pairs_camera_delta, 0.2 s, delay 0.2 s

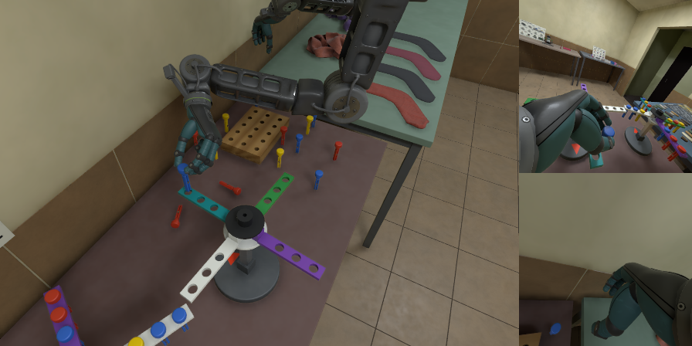R 12 -459 1165, -2 68 74, -52 -63 57, 60, tips 15 9 124, 21 84 125, 4 84 125, -12 85 122. L -162 -17 701, -48 88 -3, -82 -43 39, 19, tips 15 -30 124, 23 -64 125, 6 -64 125, -10 -43 56. Base. Camera 797, 2 -67 -74

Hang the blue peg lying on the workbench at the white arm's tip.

R: position x=+0 y=+0 z=+0 thumb thumb_x=+1 thumb_y=+0 thumb_z=+0 index index_x=+0 index_y=+0 index_z=+0 middle middle_x=+0 middle_y=+0 middle_z=+0 ring ring_x=+0 ring_y=+0 ring_z=+0 | L: position x=-2 y=+0 z=+0 rotation rx=+0.2 ry=-10.0 rz=-10.8 grip=-15 thumb thumb_x=+2 thumb_y=-7 thumb_z=-1 index index_x=-1 index_y=+4 index_z=-1 middle middle_x=+0 middle_y=+3 middle_z=-2 ring ring_x=+0 ring_y=+1 ring_z=+1 | base forward=+0 left=+0 turn_left=+0.0
